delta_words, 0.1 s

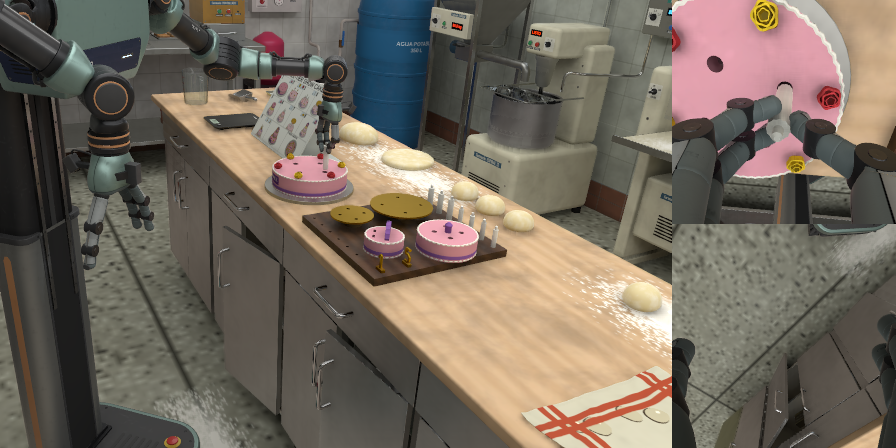R -320 460 908, 0 100 0, 27 0 96, 126, tips 0 -75 146, 12 74 147, -12 74 147. L 8 581 1826, -5 100 4, 47 6 -88, 4, tips 0 11 144, 12 -10 146, -12 -10 147. Base. Camera 727, 2 41 91, 100 -6 0

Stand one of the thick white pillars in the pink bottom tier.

R right 0 tipaway 0 L left 1 down 11 near 1 close 4t500477487i500518492m500521490 B500500500
